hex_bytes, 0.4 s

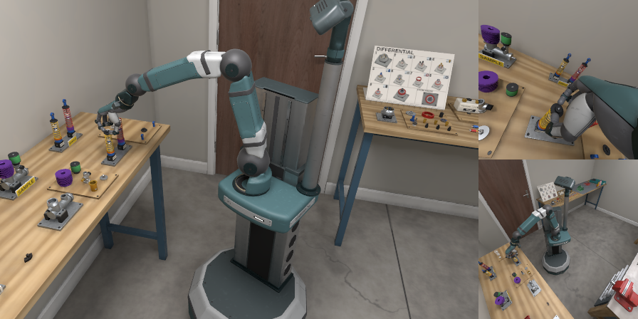R -448 678 1177, -11 98 -19, -87 0 50, 13, tips 18 27 107, 18 65 108, 6 45 63. Base. Camera 790, 3 54 84, 100 -6 0

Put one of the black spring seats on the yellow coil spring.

7F8805832800800800FFF8017E18127FC819809800800800800800800
